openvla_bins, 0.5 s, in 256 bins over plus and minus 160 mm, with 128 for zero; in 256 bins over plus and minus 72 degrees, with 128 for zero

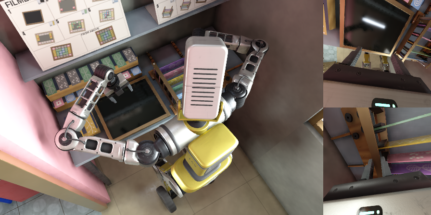R 229 -282 1383, 24 33 91, -84 54 3, 21. L -186 -62 1162, 20 36 91, 80 -59 6, 85. Base. Camera 2049, -1 -46 -89

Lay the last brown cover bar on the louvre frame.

124 132 127 128 128 129 0 128 128 128 128 128 128 198 128 128 128
